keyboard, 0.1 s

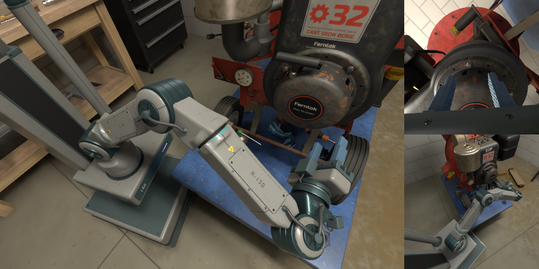R 243 402 244, 57 0 82, -48 81 33, 49. Base. Camera 775, -12 78 61, 99 15 0

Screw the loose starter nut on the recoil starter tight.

> a14 f1 s9
